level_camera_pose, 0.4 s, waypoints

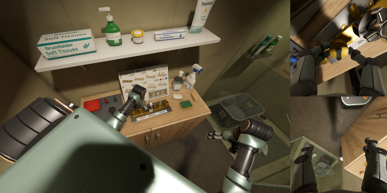R 435 648 137, 0 100 0, -85 0 53, 126, tips 0 -75 146, 12 74 147, -12 74 147. L -38 749 412, 0 100 -1, 91 0 -42, 39, tips 0 30 145, 12 -27 146, -12 -26 146. Base. Head 32 54. Camera 1661, 0 81 59, 100 0 0
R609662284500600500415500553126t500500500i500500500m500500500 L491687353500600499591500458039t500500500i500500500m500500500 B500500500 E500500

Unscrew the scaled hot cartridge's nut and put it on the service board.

L491687354500600500600500497042t500502500i500498500m500499500
